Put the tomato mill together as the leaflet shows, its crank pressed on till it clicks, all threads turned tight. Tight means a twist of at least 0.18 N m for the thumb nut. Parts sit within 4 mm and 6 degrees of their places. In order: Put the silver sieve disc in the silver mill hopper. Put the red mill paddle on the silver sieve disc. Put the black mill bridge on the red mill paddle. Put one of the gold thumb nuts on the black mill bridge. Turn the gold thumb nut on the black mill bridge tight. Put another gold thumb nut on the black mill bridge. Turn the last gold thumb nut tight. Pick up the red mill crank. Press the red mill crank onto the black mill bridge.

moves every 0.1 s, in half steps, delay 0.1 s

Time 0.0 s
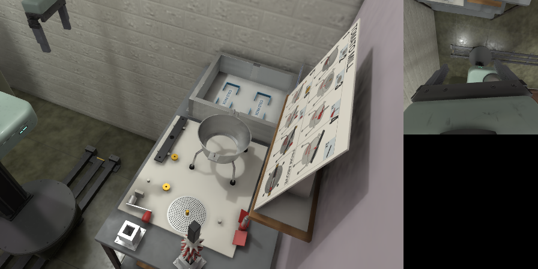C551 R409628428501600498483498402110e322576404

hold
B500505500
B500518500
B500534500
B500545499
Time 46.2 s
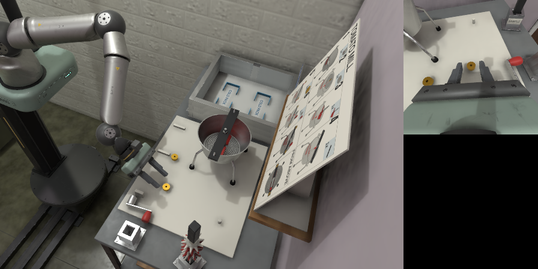C551 R487721367573557463455500411040e437640466

R519530493
R515524494
R509514496
hold
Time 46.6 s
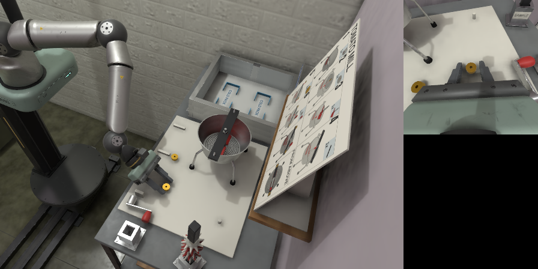C551 R490726366573557463455500411040e438645464

hold
R500498500500500500460
hold
hold
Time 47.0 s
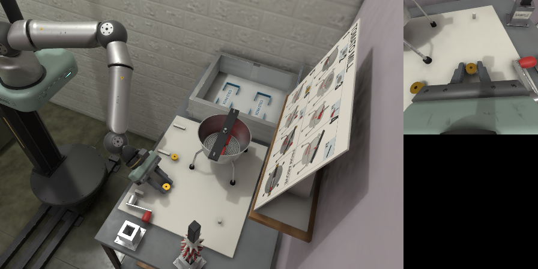C551 R490726366573557463455500411024e438645464

hold
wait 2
R510464503500498500500
R522428506500494500500
R538416515500486500500
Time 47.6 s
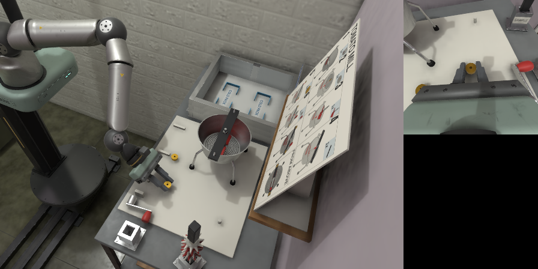C551 R492721366574557464456500410024e438642464

R556420521500480500500
R563420522500480500500e489460500
R563418522500480500500e490468497
R563420522500478500500
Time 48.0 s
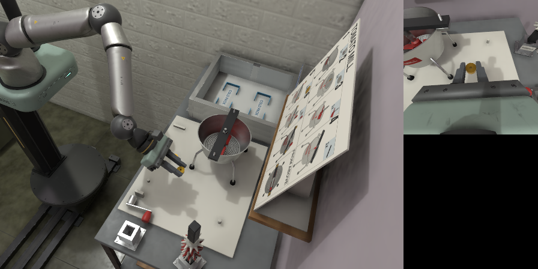C551 R506700371578557476471500404024e434629464

R560420521500480500500
R561420523500480500500
R556424521500480500500
R532454511
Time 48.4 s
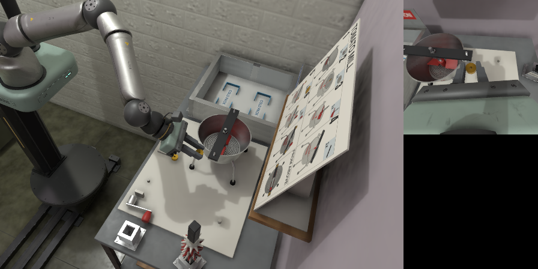C551 R518685376581558487485500401024e433624462

R510484504499496498500
hold
hold
hold
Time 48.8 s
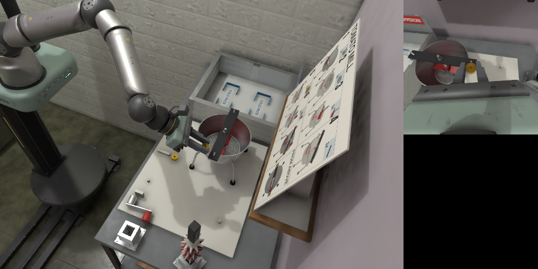C551 R520681377581557490488500401024e432623460

hold
hold
R499502498
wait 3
R529500497502500499500
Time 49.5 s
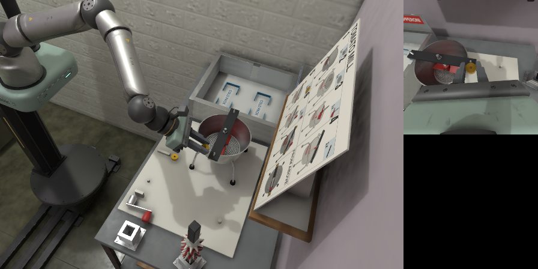C551 R520681377581557490488499401024e432623460

R553502494
R541508494
R514512498500502500500
R503512501
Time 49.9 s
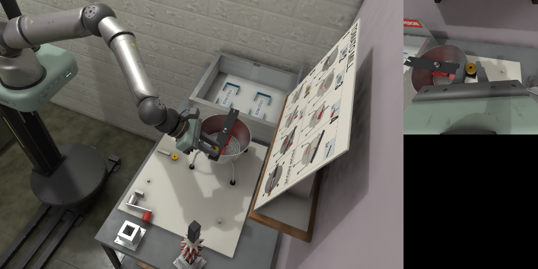C551 R528682376581557490488500401024e433628456

R500514500
R500514500
R500514500
R500508500
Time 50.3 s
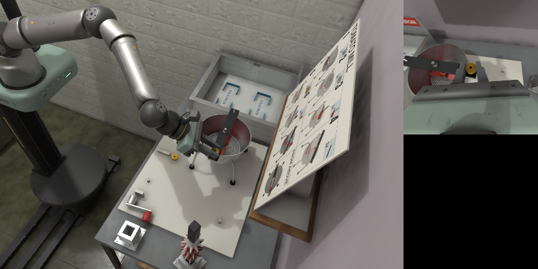C551 R528685376581557490488500401024e433629456

hold
hold
R500502500500500500510
R500502500500500500506
